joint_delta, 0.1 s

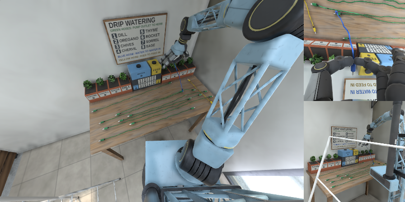R joints 31 27 38 93 -10 56 -106, 772 -2 1113, 16 15 -98, -40 91 7, 0, tips 0 -14 158, 30 110 168, 0 8 160, -30 110 168. Torso joints 463. Base. Head -2 54. Camera 13 201 1606, 59 -2 -81, -3 -100 0

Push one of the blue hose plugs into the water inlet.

R461468507510509514558500t500506497i500496502m500491495r500497502 B500500500
